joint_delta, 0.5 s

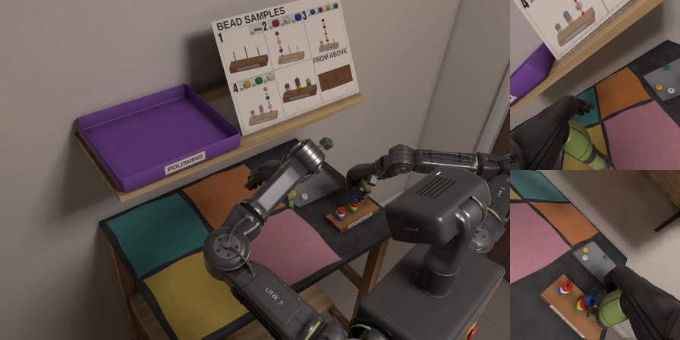R joints 103 90 -100 129 67 -64 45, 406 -353 89, -1 0 -100, 100 0 -1, 8, tips 16 30 124, 16 61 125, 7 45 63, -10 43 56, -22 42 51. L joints 104 7 -78 90 -113 99 -101, 488 -62 234, 0 0 -100, -100 0 0, 96, tips 15 12 123, 21 -106 124, 4 -106 125, -13 -107 122, -28 -104 102. Torso joints 319. Base. Camera -127 656 1119, 53 -55 -65, -71 -70 2

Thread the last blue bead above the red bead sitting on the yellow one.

R492500496499491509504492t501509497i501492497m500500500r500500500l500500500
